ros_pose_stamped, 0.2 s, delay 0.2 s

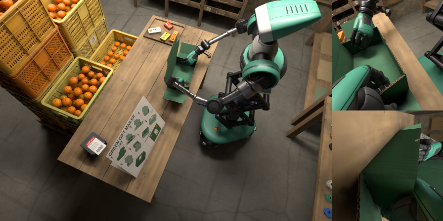R 500 -117 26, 72 -10 -69, 9 99 -5, 0, tips 14 38 125, 21 52 125, 4 53 125, -13 51 121, -28 51 109. L 464 138 38, -26 10 -96, 5 100 9, 29, tips 15 -24 125, 21 -69 125, 4 -69 125, -13 -70 122, -27 -72 109. Base. Camera 380 1030 1409, 10 -45 -89, -97 -24 1
right_pose: {position: {x: 0.5003, y: -0.1175, z: 0.0260}, orientation: {x: 0.032, y: 0.918, z: -0.041, w: 0.392}}
right_gripper: {position: 0.0000}
right_thumb: {thumb_x: 0.0142, thumb_y: 0.0375, thumb_z: 0.1245}
right_index: {index_x: 0.0207, index_y: 0.0517, index_z: 0.1250}
right_middle: {middle_x: 0.0041, middle_y: 0.0527, middle_z: 0.1248}
right_ring: {ring_x: -0.0126, ring_y: 0.0515, ring_z: 0.1211}
right_little: {little_x: -0.0280, little_y: 0.0505, little_z: 0.1089}
left_pose: {position: {x: 0.4638, y: 0.1384, z: 0.0385}, orientation: {x: -0.018, y: -0.990, z: -0.046, w: 0.130}}
left_gripper: {position: 0.0294}
left_thumb: {thumb_x: 0.0145, thumb_y: -0.0245, thumb_z: 0.1247}
left_index: {index_x: 0.0211, index_y: -0.0689, index_z: 0.1254}
left_middle: {middle_x: 0.0036, middle_y: -0.0689, middle_z: 0.1255}
left_ring: {ring_x: -0.0129, ring_y: -0.0696, ring_z: 0.1219}
left_little: {little_x: -0.0270, little_y: -0.0715, little_z: 0.1089}
base: {forward: 0.0000, left: 0.0000, turn_left: 0.000}

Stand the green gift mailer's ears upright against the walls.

right_pose: {position: {x: 0.5010, y: -0.1199, z: 0.0190}, orientation: {x: 0.032, y: 0.919, z: -0.044, w: 0.392}}
right_thumb: {thumb_x: 0.0192, thumb_y: 0.0455, thumb_z: 0.1225}
right_index: {index_x: 0.0206, index_y: 0.0490, index_z: 0.1239}
right_middle: {middle_x: 0.0041, middle_y: 0.0519, middle_z: 0.1242}
right_ring: {ring_x: -0.0122, ring_y: 0.0499, ring_z: 0.1200}
right_little: {little_x: -0.0290, little_y: 0.0505, little_z: 0.1089}
left_pose: {position: {x: 0.4752, y: 0.1386, z: 0.0422}, orientation: {x: -0.021, y: -0.995, z: -0.043, w: 0.083}}
left_gripper: {position: 0.0307}
left_thumb: {thumb_x: 0.0146, thumb_y: -0.0237, thumb_z: 0.1247}
left_index: {index_x: 0.0211, index_y: -0.0694, index_z: 0.1254}
left_middle: {middle_x: 0.0036, middle_y: -0.0693, middle_z: 0.1254}
left_ring: {ring_x: -0.0128, ring_y: -0.0700, ring_z: 0.1219}
left_little: {little_x: -0.0271, little_y: -0.0720, little_z: 0.1089}
